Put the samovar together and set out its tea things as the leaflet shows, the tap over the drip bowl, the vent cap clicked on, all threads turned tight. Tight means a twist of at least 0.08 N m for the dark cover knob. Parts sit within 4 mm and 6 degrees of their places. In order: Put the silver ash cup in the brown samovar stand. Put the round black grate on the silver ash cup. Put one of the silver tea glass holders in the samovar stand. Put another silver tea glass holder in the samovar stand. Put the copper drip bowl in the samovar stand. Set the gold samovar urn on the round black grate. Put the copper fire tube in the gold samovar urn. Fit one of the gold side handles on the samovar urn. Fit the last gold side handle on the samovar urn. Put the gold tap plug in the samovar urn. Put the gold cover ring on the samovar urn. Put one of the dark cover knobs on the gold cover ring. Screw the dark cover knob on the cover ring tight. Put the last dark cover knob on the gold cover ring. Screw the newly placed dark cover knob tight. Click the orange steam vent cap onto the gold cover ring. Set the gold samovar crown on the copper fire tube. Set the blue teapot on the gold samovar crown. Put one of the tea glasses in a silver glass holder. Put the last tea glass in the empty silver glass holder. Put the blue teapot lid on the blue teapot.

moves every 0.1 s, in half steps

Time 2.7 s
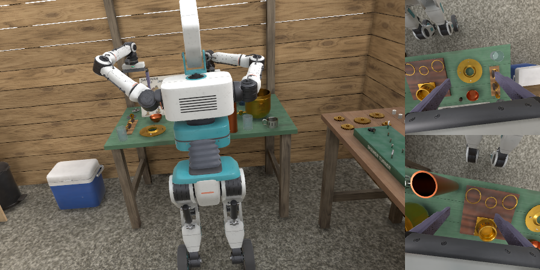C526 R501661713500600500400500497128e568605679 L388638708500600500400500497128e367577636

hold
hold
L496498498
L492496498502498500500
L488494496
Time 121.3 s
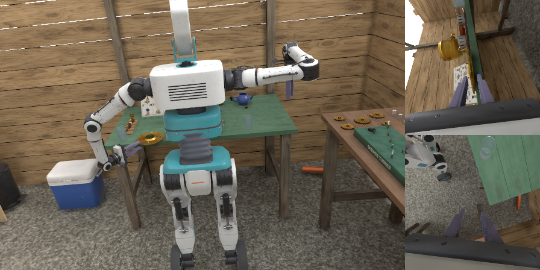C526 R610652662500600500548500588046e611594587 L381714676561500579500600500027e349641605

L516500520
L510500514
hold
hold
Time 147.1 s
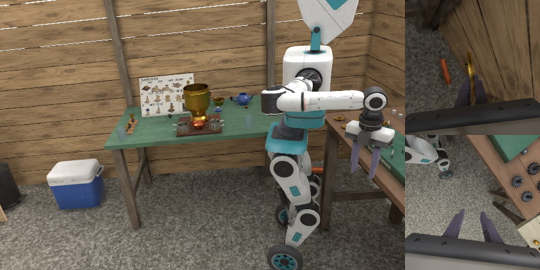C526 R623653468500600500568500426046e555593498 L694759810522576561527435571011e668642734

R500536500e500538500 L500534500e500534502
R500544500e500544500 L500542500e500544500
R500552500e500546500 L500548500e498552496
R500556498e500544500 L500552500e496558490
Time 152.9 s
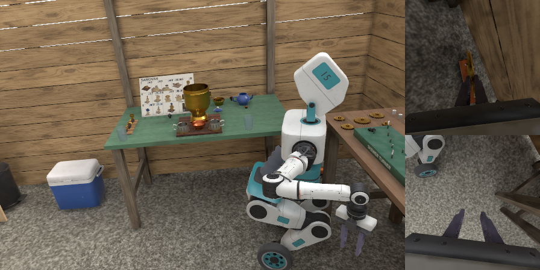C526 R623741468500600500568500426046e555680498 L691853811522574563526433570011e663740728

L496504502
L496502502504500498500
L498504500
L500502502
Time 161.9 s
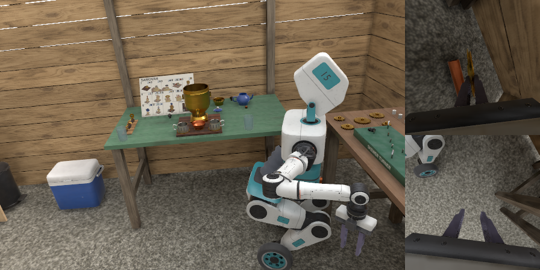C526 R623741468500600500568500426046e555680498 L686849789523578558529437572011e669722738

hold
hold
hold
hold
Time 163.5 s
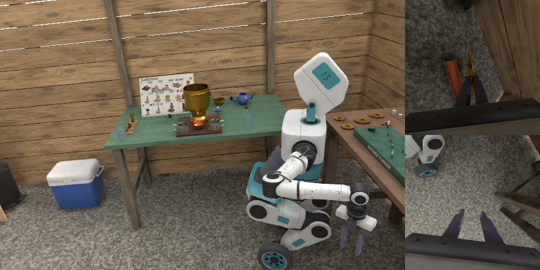C526 R623741468500600500568500426046e555680498 L687847788521580556529440574011e669719739

L516486484490498504500
L518494482490498504500
L518500482488496504500
L516508484488496504500
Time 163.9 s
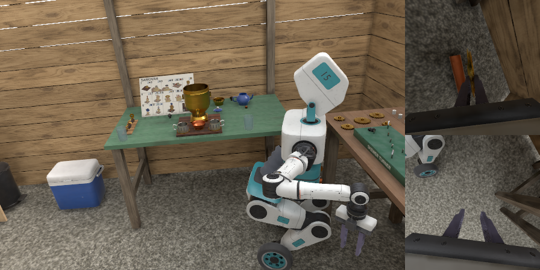C526 R623741468500600500568500426046e555681498 L691847784517586548530449581011e670715740

L516510488488498504500
L514516490488498504500
L512516492492498502500
L508518494496498500500
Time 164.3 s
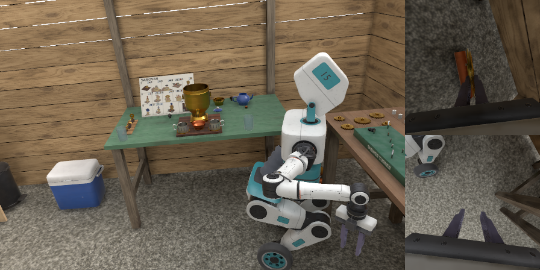C526 R623741468500600500568500426046e555681498 L694851782514590541530457585011e672717738

L502516494
L498510492
L498506488
L496504486
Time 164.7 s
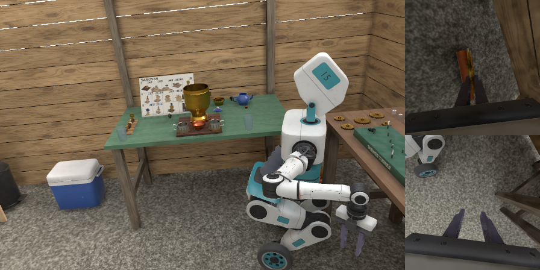C526 R623741468500600500568500426046e555680498 L693854780514590541529457586011e673720737

L496502486500500500500
L492494480
L490484472
L484480456
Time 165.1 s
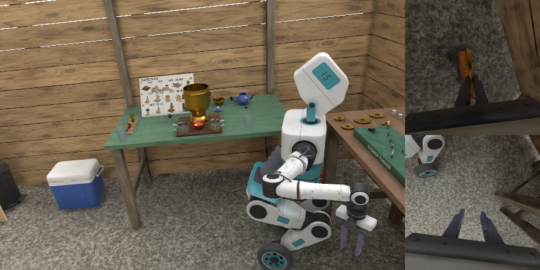C526 R623741468500600500568500426046e555680498 L691852775513590540529457586011e672718738

L479482442
L475492426
L471496422496500502500
L479478446
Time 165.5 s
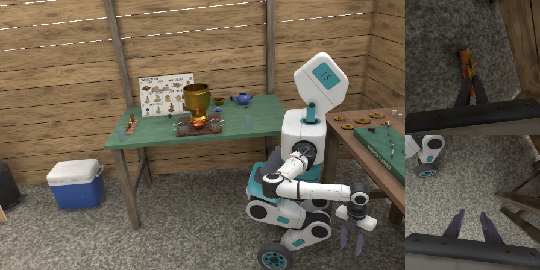C526 R623741468500600500568500426046e555680498 L686849760514590542529456585011e671715740

L492456480
L504452510
L504464510
L502482504
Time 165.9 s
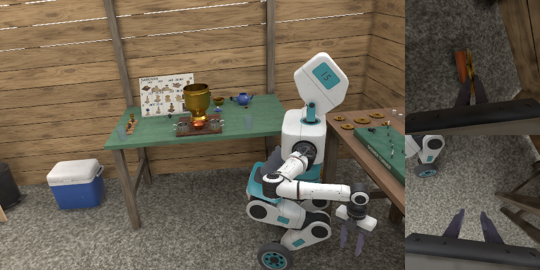C526 R623741468500600500568500426046e555681498 L686841760513591539530458586011e669706743

hold
hold
L500496502
L500496502
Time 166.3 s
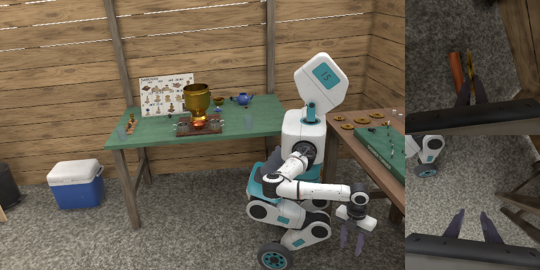C526 R623741468500600500568500426046e555680498 L686841760513591539530458586011e669706744

hold
hold
hold
hold
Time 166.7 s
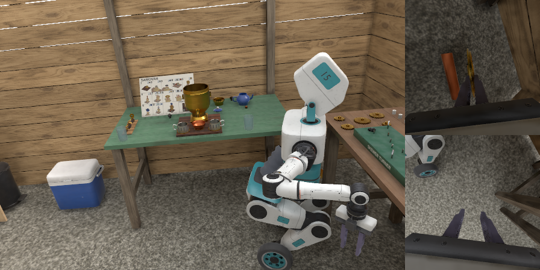C526 R623741468500600500568500426046e555680498 L686841760513591540530458586011e669705744

hold
hold
hold
hold
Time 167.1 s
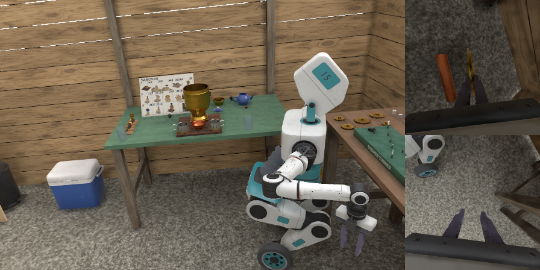C526 R623741468500600500568500426046e555680498 L686841760513591540530458586011e669705744

hold
hold
hold
hold
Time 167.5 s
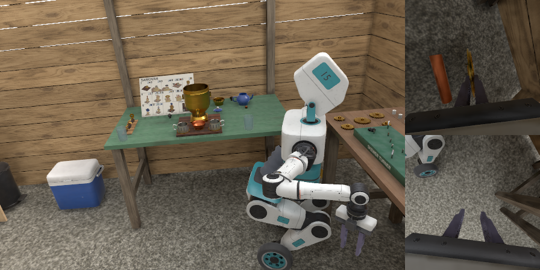C526 R623741468500600500568500426046e555680498 L686841760513591540530458586011e669705744

hold
hold
hold
hold
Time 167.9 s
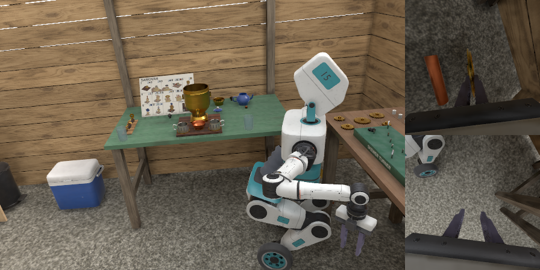C526 R623741468500600500568500426046e555680498 L686841760513591540530458586011e669705744

hold
hold
hold
hold
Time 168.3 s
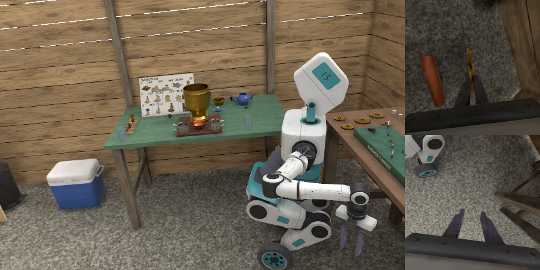C526 R623741468500600500568500426046e555680498 L686841760513591540530458586011e669705744

hold
hold
hold
hold
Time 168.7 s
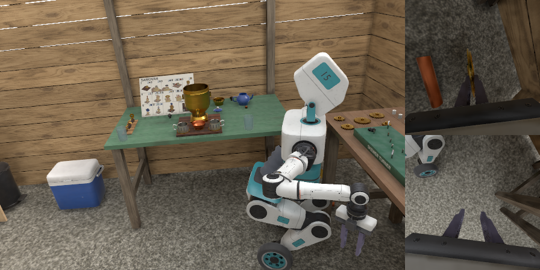C526 R623741468500600500568500426046e555680498 L686841760513591540530458586011e669705744

hold
hold
hold
hold
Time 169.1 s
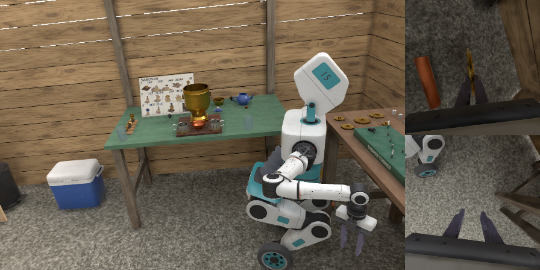C526 R623741468500600500568500426046e555680498 L686841760513591540530458586011e669705744

hold
hold
hold
hold
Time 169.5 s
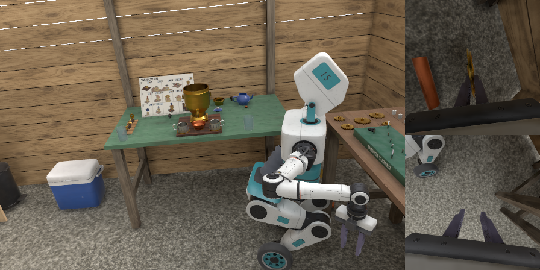C526 R623741468500600500568500426046e555680498 L686841760513591540530458586011e669705744

hold
hold
hold
hold
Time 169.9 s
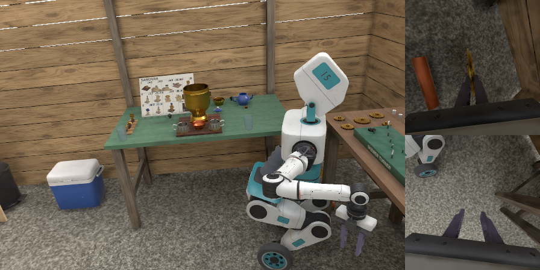C526 R623741468500600500568500426046e555680498 L686841760513591540530458586011e669705744

hold
R500498500 L500494500
R500488500e500486500 L500484500e504486498
R500472500e500470500 L500470500e506470498
R500458500e500460500 L502456500e502458500
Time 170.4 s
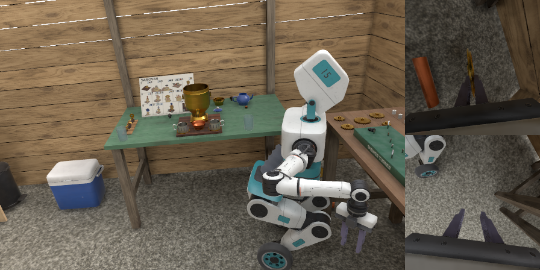C526 R623738468500600500568500426046e555677498 L686838760513591540530458586011e669702743

R500450500e500458500 L500446500502500500500e496448504
R500454498e500458500 L500448502e496452502
R498458500e500458500 L500454500e498456500
R500456500e500456500 L500456500e500456500
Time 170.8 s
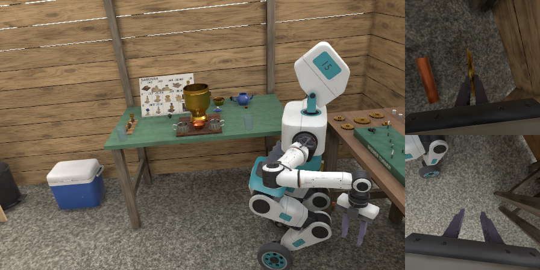C526 R623726468500600500568500426046e555668498 L686826760513591540530458586011e669692744

R500458500e500458500 L502456500e500456500
R500462498e500458500 L500458500e502458500
R500470500e500460500 L500466500e504466498
R500484500e498472500 L500480498e504480496
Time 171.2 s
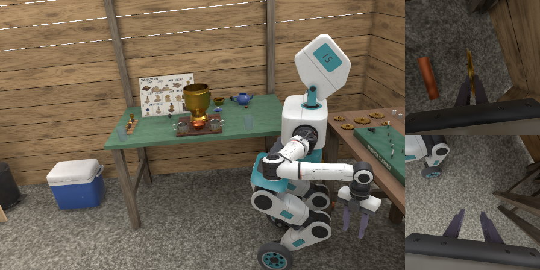C526 R623718468500600500568500426046e555659498 L686818760513591540530458586011e669683744

hold
L500498500
hold
hold
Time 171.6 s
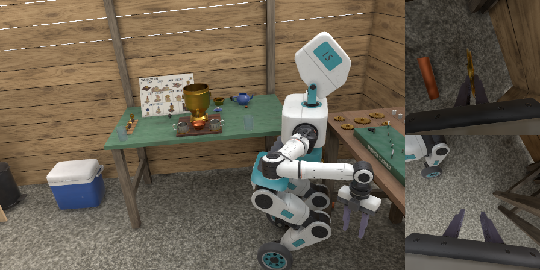C526 R623719468500600500568500426046e555658498 L686818760513591540530458586011e670683743

L500490504502504498500
L498482506502510498500
L496470510502518500500
L496460514500526502500
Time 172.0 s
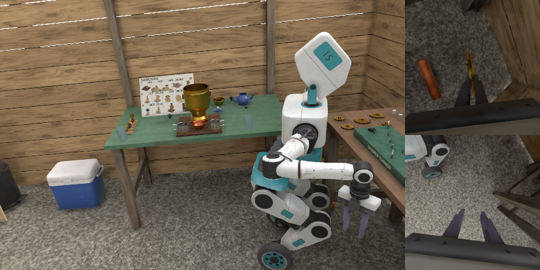C526 R623718468500600500568500426046e555658498 L686814761518591538538458582011e668680744

L496444520500536502500
L496428524498544502500
L498416526496550504500
L500408526492554508500
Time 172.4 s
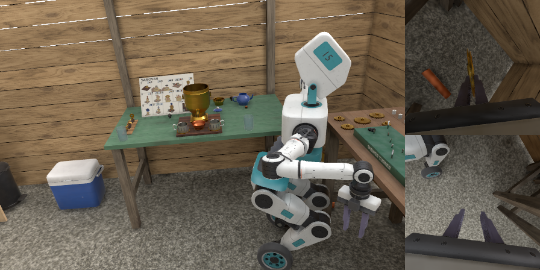C526 R623718468500600500568500426046e555658498 L685798766526593526566463566011e660664748

L502400524492554514500
L504398524492552516500
L506398522490550520500
L508396522490548526500
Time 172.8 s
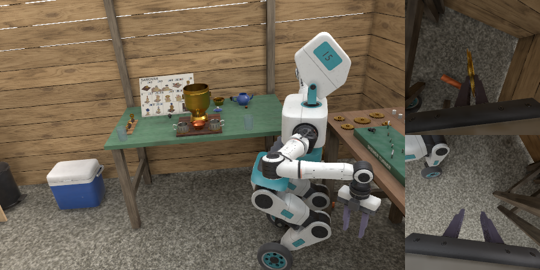C526 R623718468500600500568500426046e555658498 L686776771518598508591480537011e652643746

L510396518490546530500
L508396516492544534500e516452474
L508398516496540538500
L508398516498536542500
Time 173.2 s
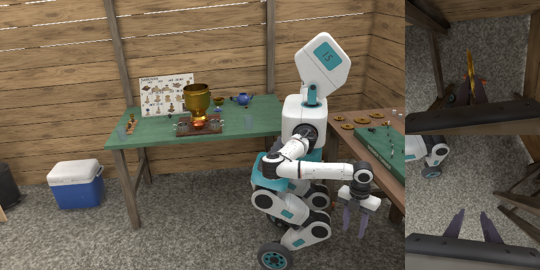C526 R623718468500600500568500426046e555658498 L688754775490599501599510506011e657632740

L508400512498534544500
L506400512502532546500
L502402512507528548500
L500404510509526548500
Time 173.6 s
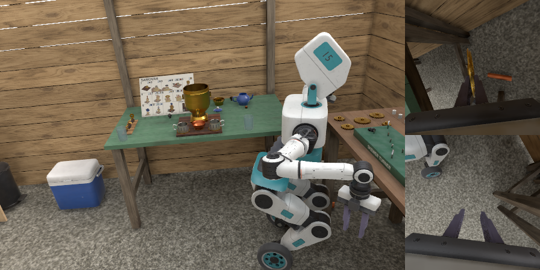C526 R623718468500600500568500426046e555658498 L689733778456589509588545484011e669630734

L498408508511524550500
L496410506513522552500
L488414504517518552500
L482418502519518552500
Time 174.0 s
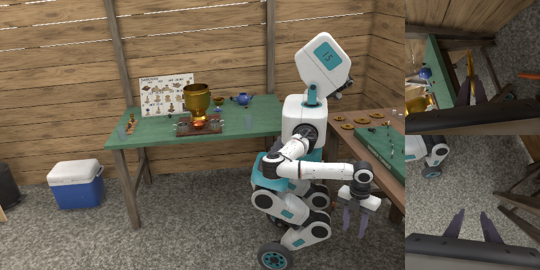C526 R623718468500600500568500426046e555658498 L687714779428564527561577479011e682630726

L472424498521516552500
L460430494521512554500
L440438491523508554500
L422452485525508552500
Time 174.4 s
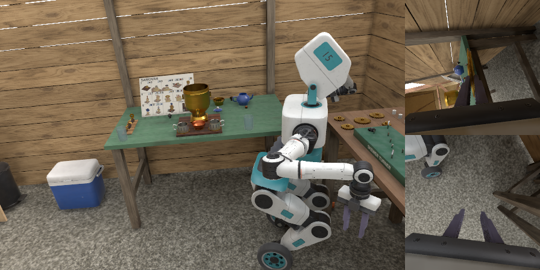C526 R623718468500600500568500426046e555658498 L677700778413527542524596489011e692630717

L406472479520506542500
L398490477516502532500e496500504
L396506479510498522500e486504522
L398520479506496516500
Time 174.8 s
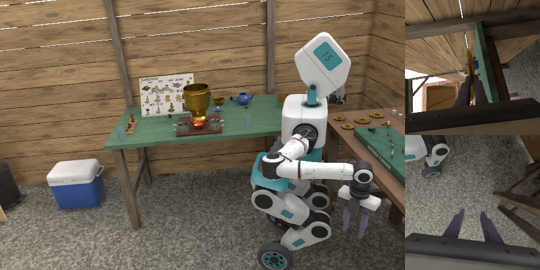C526 R623718468500600500568500426046e555658498 L655699773411504546503600498011e692630716

L406522481506496510500
L414524483504498506500
L432522487502498504500
L448518489
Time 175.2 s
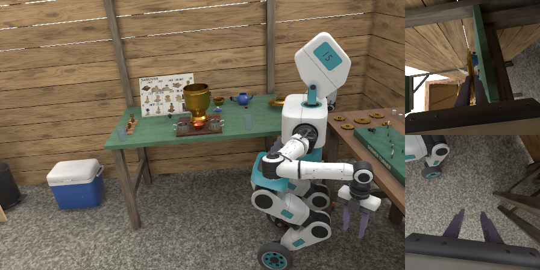C526 R623718468500600500568500426046e555658498 L638705770411500545500600500011e691632719

L464512494
L478506496
L490502498
hold
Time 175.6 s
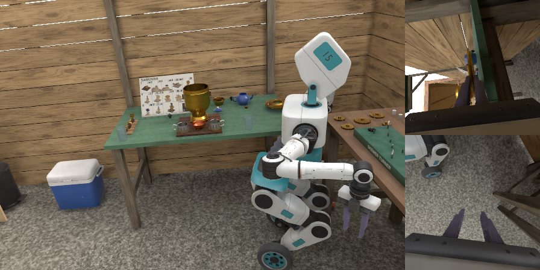C526 R623718468500600500568500426046e555658498 L634706769410500544500600500011e691633720

hold
L500496498502500504500
hold
L500498500
L498504500
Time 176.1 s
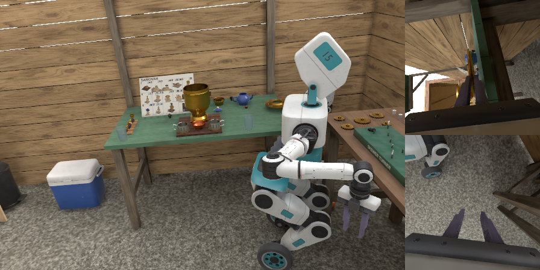C526 R623718468500600500568500426046e555658498 L634706769410500544500600500011e691634720

L496510500
L496514500
L496518500
L496518500
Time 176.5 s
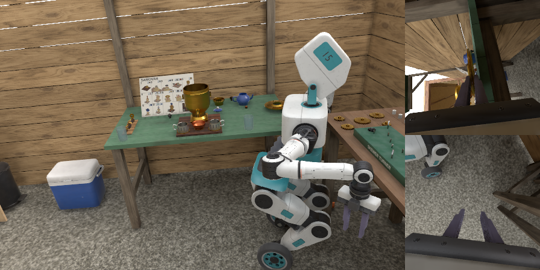C526 R623718468500600500568500426046e555658498 L633710769410500544500600500011e691637722

L496516500
L498512500
L500506500
L500502500
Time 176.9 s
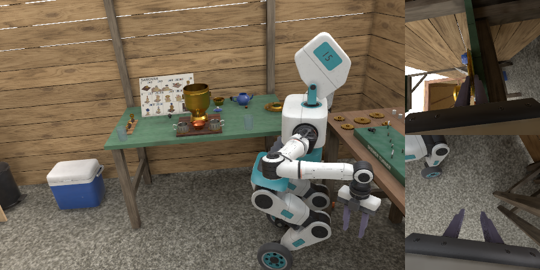C526 R623718468500600500568500426046e555658498 L633713769410500544500600500011e691640724

L500500498
L500500498
L500500500500500500517
hold
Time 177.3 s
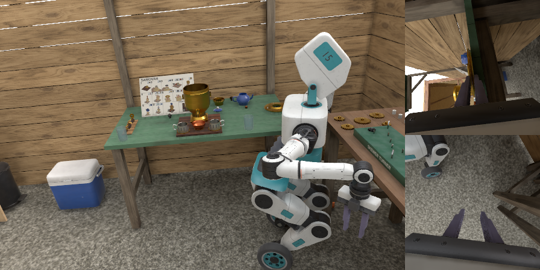C526 R623718468500600500568500426046e555658498 L633714769410500544500600500011e691640724

hold
hold
hold
hold
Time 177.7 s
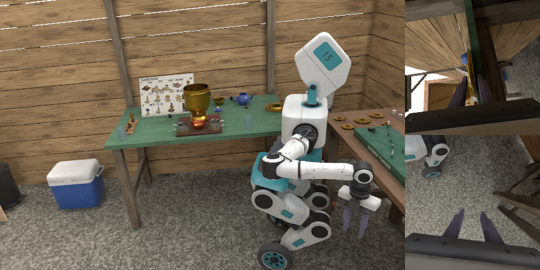C526 R623718468500600500568500426046e555658498 L633713769410500544500600500028e691640724

hold
L506500496
L512500494
L520500490
L526500486
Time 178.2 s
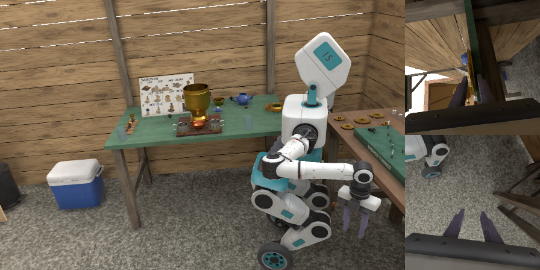C526 R623718468500600500568500426046e555658498 L635714768410500544500600500028e691640724

L534500484
L538506482498498498507
L546544482482492480500
L552586479466484460511
